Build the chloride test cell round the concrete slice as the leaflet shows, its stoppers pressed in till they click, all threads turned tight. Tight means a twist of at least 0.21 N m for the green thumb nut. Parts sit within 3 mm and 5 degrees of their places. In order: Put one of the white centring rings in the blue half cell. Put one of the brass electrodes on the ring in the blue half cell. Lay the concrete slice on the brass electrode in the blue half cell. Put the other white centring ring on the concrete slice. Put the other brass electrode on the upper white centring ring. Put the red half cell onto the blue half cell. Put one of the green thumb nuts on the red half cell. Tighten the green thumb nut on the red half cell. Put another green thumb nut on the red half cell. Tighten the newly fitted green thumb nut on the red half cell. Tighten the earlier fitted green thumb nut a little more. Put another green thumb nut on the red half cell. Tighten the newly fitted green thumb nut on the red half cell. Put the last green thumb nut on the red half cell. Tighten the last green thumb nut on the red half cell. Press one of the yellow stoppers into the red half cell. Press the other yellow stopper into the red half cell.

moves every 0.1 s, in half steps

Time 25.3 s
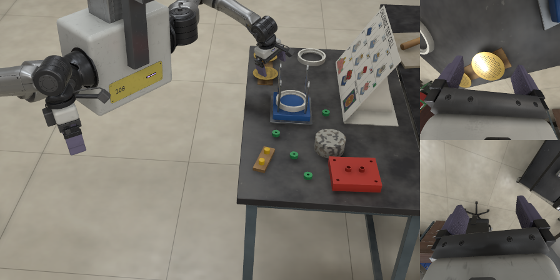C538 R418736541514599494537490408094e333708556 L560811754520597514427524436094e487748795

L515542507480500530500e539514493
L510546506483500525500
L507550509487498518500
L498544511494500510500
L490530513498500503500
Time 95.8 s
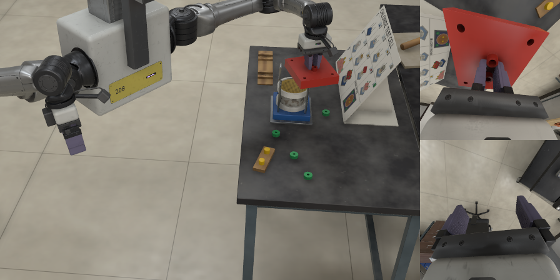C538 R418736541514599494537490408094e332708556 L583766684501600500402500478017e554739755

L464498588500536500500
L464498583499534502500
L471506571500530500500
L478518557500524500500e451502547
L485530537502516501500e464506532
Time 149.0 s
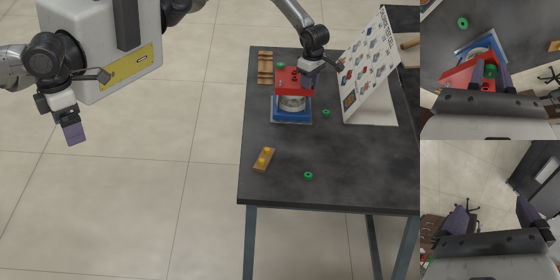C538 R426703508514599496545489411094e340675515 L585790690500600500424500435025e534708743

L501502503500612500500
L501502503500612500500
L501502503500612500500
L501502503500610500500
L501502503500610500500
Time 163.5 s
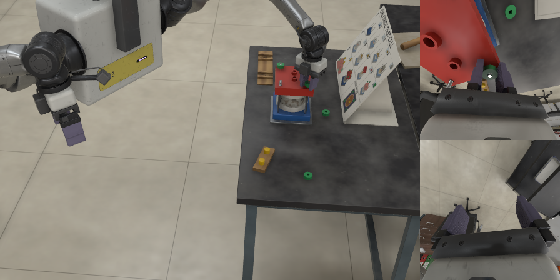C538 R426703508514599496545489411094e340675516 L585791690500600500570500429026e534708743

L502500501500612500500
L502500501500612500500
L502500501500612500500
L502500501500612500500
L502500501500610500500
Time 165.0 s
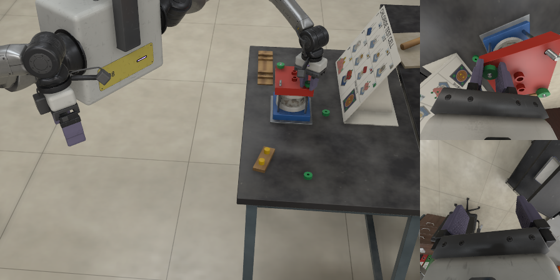C538 R426703508514599496545490411094e340675516 L585791690500600500428500569026e534708743

L502500501500614500500
L502500501500612500500
L502500501500612500500
L502500501500610500500
L502500501500602500500
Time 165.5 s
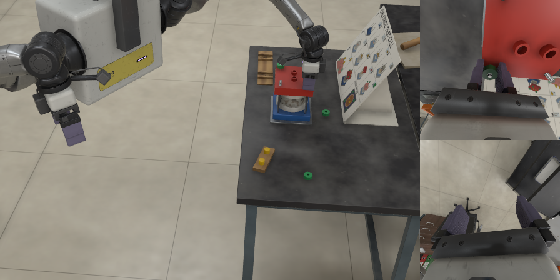C538 R426703509514599496545490411094e340675516 L585791690500600500524500597026e534708743

L502500501500588500500
L502500501500552500500
L502500501500518500500
L502500501500504500500
hold
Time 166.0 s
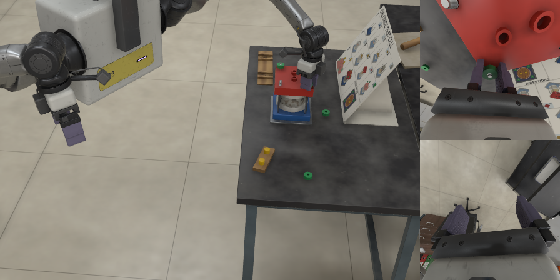C538 R426703508514599496545489411094e340675516 L585791690500600500561500579026e534708743

hold
L502500501500500500510
L502500501500500500507
hold
hold
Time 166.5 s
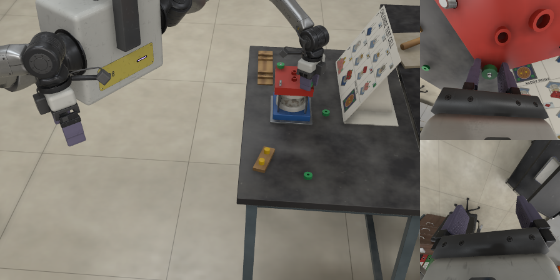C538 R426703509514599496545489411094e340675516 L585791690500600500562500579036e534708743

L500500500500494500500
L498500499500474500500
L498500499500450500500
L500500500500422500500
L500500500500402500500
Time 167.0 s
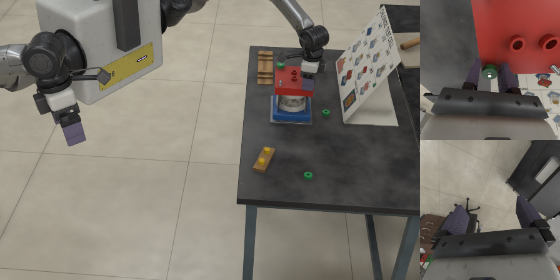C538 R426703509514599496545489411094e340675516 L585791690500600500530500595036e534708743

L500500500500394500500
L500500500500392500500
L500500500500392500500
L500500500500392500500
L500500500500392500500
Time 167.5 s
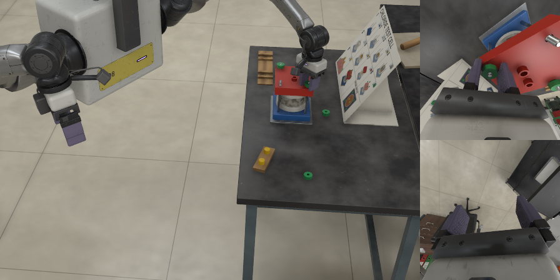C538 R426703509514599496545489411094e340675516 L585791690500600500428500569033e534708743

L500500500500392500500
L500500500500392500500
L500500500500392500500
L500500500500392500500
L500500500500392500500
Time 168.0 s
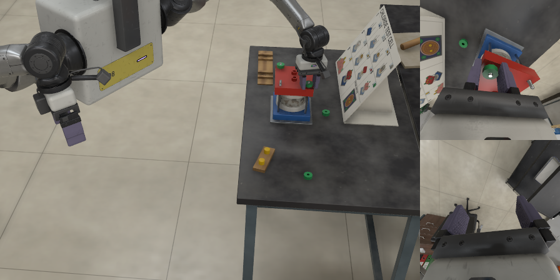C538 R426703509514599496545489411094e340675516 L585791690500600500403500476033e535708742

L500500500500392500500
L500500500500392500500
L500500500500392500500
L500500500500392500500
Re500500500 L500500500500392500500e498506503
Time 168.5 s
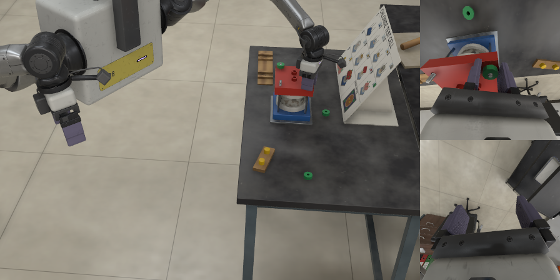C538 R426703509514599496545489411094e340675516 L585791690500600500469500405033e535707742

L500500500500392500500
L500500500500392500500
L499502502502392501500
L500500500500392500500
L500500500500392500500
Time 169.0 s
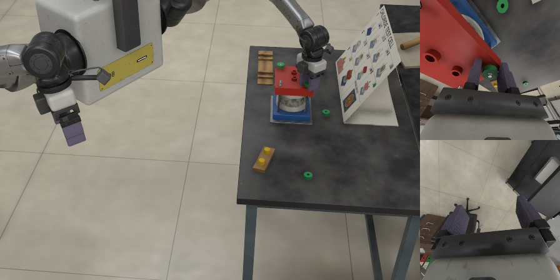C538 R426703508514599496545489411094e340675516 L585791690500600500565500424033e534708743

L500500500500392500500
L500500500500396500500
L500500500500412500500
L500500500500434500500
L500500500500464500500
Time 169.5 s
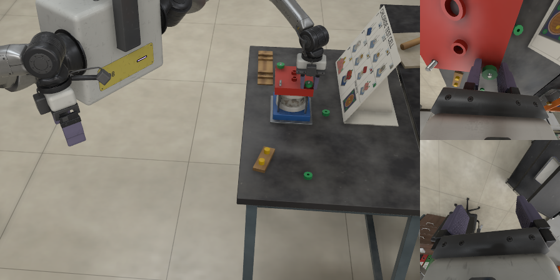C538 R426703509514599496545489411094e340675516 L585791690500600500600500492033e534708743

hold
hold
L500500500500500500483
hold
hold
hold
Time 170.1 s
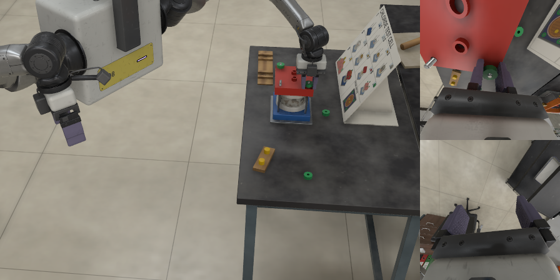C538 R426703509514599496545490411094e340675516 L585791690500600500600500494026e534708743

hold
hold
L501500498500504500500
L501500498500526500500
L501500498500552500500
L500500500500580500500
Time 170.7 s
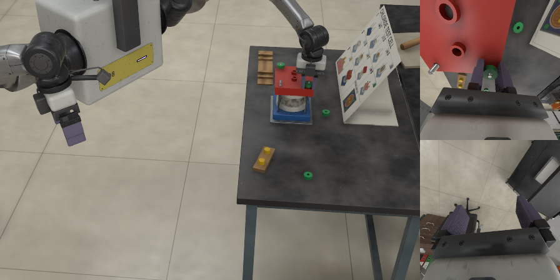C538 R426703509514599496545490411094e340675516 L585791690500600500597500475025e534708743

L500500500500600500500
L500500500500608500500
L500500500500610500500
L500500500500610500500
L500500500500610500500
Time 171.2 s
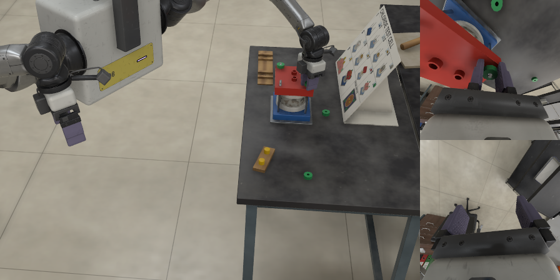C538 R426703508514599496545489411094e340675516 L585791690500600500533500406025e534708742

L500500500500612500500
L500500500500614500500
L499500502500612500500
L499500502500610500500
L499500502500612500500
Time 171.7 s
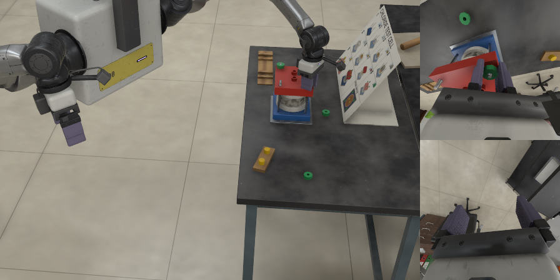C538 R426703508514599496545489411094e340675516 L585791690500600500436500423025e535708742

L499500502500612500500
L501500503500610500500
L501500503500610500500
L501500503500612500500
L501502503500612500500
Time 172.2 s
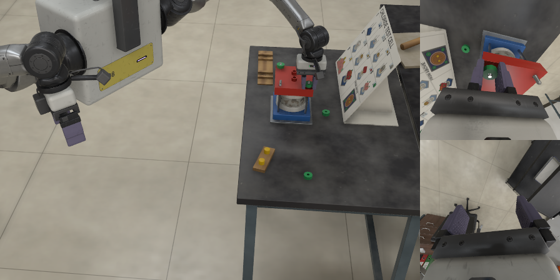C538 R426703508514599496545489411094e340675516 L585791690500600500401500516025e535707742

Re500500500 L501502503500610500500e499508502
L501502503500612500500
L503502502500616500500
L503502502500612500500
L502502501500594500500
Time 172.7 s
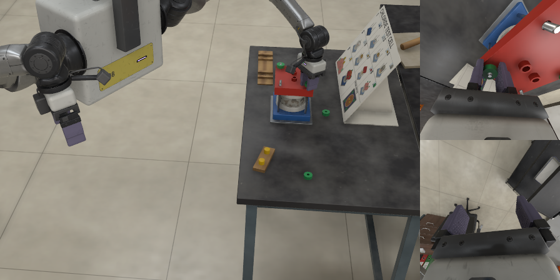C538 R426703509514599496545489411094e340675516 L585791690500600500461500592027e534708743

L500502500500572500500
L497502501500540500500
L497502501500516500500
hold
hold
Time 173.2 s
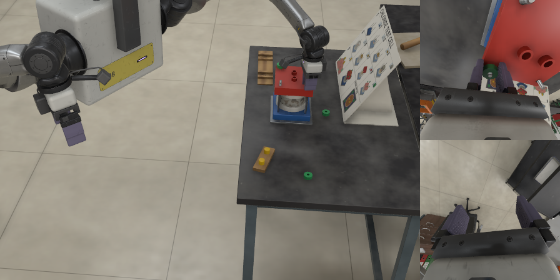C538 R426703508514599496545489411094e340675516 L585791690500600500493500600027e534708743

L499502502500500500510
L499502502500500500508
hold
hold
L499502502
hold
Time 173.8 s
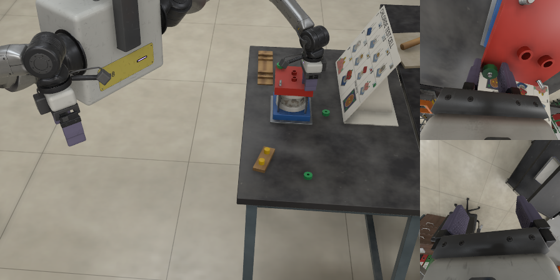C538 R426703509514599496545489411094e340675516 L585791690500600500493500600035e534708743

hold
hold
L500488500
L499472502500500500509
L497456505500496500500
L492450514500488500500
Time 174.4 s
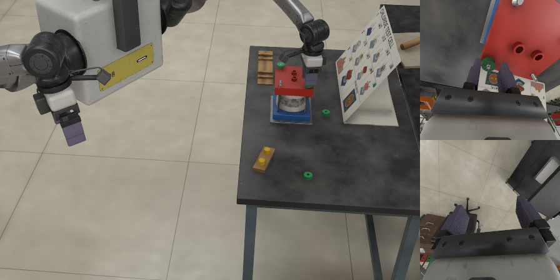C538 R426703508514599496545489411094e340675516 L584784691500600500491500600035e533706744

L482462526500476500500
L474480536500466500500
L471494541500462500500e463478527
L471500541500460500500
L471502541500460500500
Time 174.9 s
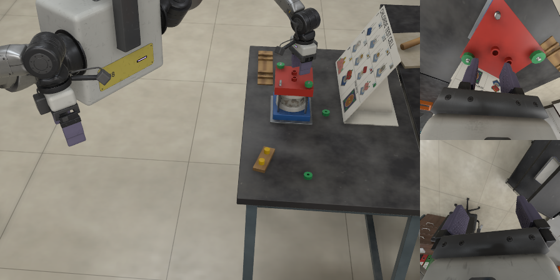C538 R426703509514599496545490411094e340675516 L577780701500600500459500591044e524700750

L470502543499462502500
L470502543499462502500
L470500543500462500500
L470500543500462500500
L470502543500462500500e465482516
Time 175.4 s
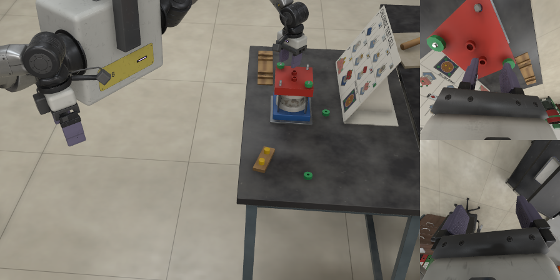C538 R426703509514599496545489411094e340675516 L569781713500600500429500571044e515692755

L471502541500462500500
L472500539500464500500
L479500532500470500500
L487500522500480500500
L494500510
